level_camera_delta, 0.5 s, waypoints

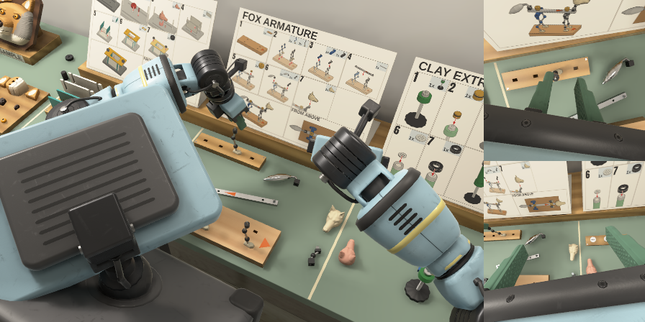R 186 672 590, 24 71 66, 94 0 -33, 110. L -36 842 858, 25 94 21, 62 1 -78, 31. Base. Camera 991, -2 76 65, 100 3 0

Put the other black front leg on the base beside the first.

R500500500 L493542509500500499500 B500500500
